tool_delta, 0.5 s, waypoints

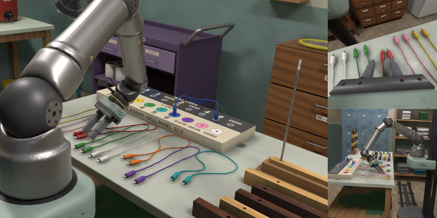R -204 556 1155, -62 68 -40, -54 1 84, 42. Camera 573, 2 37 93, 100 -6 0

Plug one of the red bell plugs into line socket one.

R500501500500500500470
